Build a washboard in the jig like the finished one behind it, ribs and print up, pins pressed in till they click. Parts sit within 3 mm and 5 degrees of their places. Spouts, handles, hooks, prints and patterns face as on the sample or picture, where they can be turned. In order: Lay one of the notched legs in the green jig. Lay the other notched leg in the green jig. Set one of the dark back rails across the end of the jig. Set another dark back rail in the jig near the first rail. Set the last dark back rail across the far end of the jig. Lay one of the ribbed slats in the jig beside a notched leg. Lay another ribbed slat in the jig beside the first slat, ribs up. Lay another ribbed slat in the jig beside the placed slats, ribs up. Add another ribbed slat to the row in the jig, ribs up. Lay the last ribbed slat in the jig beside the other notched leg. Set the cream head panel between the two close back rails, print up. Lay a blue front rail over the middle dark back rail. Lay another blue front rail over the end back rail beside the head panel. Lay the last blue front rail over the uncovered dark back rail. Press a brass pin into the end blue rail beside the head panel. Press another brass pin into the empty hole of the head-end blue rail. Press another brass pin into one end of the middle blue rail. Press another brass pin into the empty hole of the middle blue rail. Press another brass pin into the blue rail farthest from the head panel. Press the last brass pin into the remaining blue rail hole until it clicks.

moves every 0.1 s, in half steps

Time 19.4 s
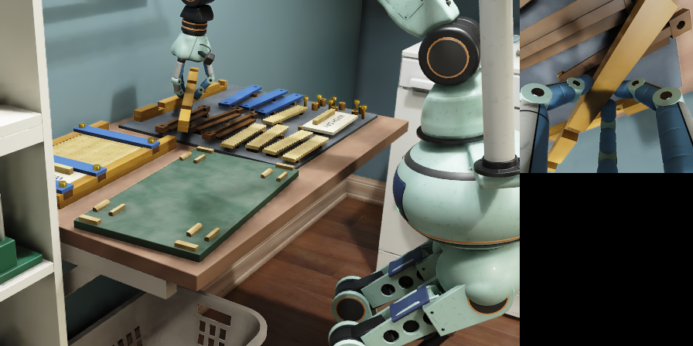C522 R461615653489599505401489491022t500476647i512510644m487510644e534508617

R503500387503432492500
R502498389503428492500
R499498390505426493500i500493499m500494499
R499500390503424495500
R497498388502422494500
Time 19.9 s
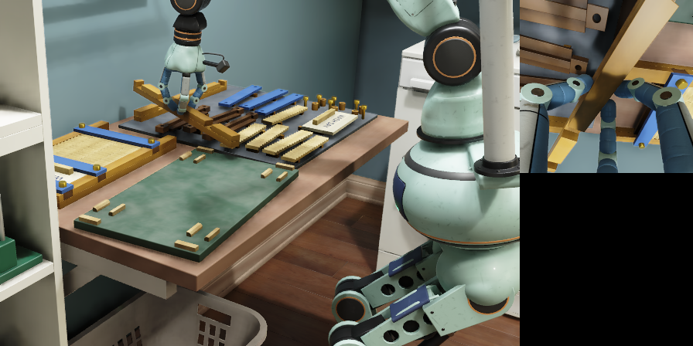C522 R461615623492600503429496429022t500476647i513510644m487510644e535503604

R497498388502418494500
R494500389502414494500
R494500389502412494500
R493500391501410496500
R493500391501408496500
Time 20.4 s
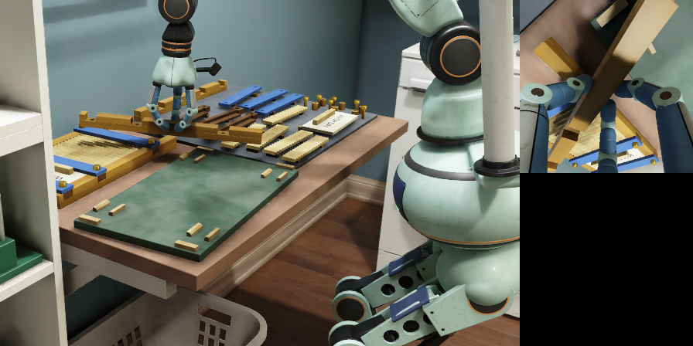C522 R459615592496600500504500400022t500476647i513510644m487510644e533504593

R493500395500408497500t500511495i501493498m499493499
R492500397500408497500
R493504402500410497500
R492508407498412499500
R493518427497430500500
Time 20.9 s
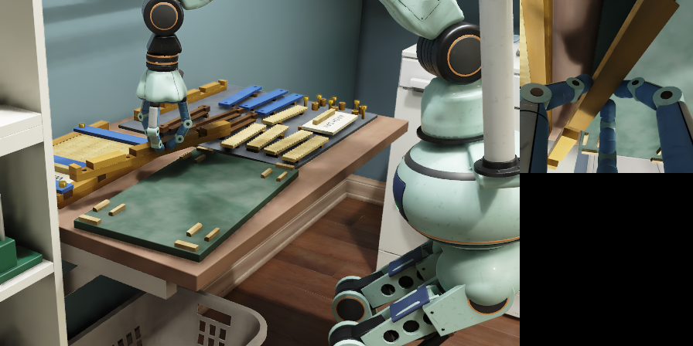C522 R457616564499600498578499438022t500475647i513509644m487510644e530508581

R495524451497452500500
R498522474500476500500
R499512492
R500506500i502493500m498493500
hold
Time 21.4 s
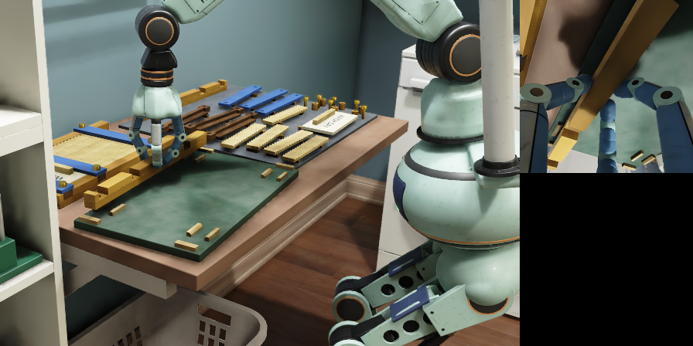C522 R457621557500600498590499457022t500475647i513509644m487509644e527512578

hold
hold
R502504501497500500500
R504510501494500501500
R504514501
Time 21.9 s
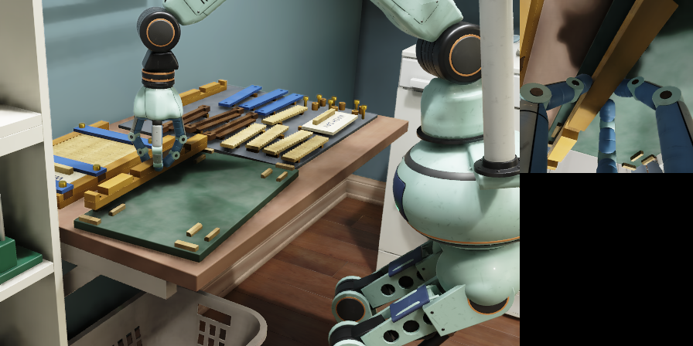C522 R457622557499600495590499457023t500475647i513509645m486509645e527512579

R502514501
R500510503
R502506504
R502508501503500500500t500511496i495496497m504496497
R498512499506500499500
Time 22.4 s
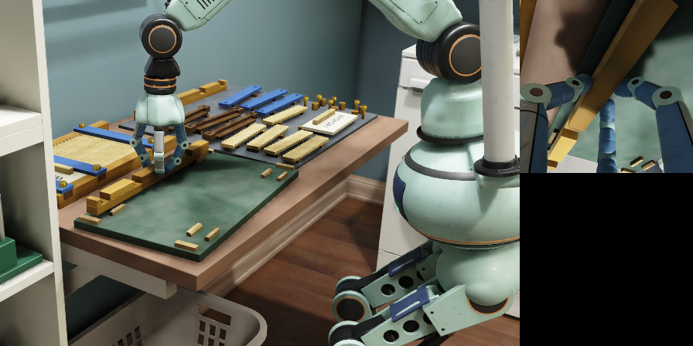C522 R458625558499600496590499457022t500475647i513509645m487509645e526513579

hold
R501502498
Ri498494498m502494498
hold
R500500500t500508498i499496499m501496499
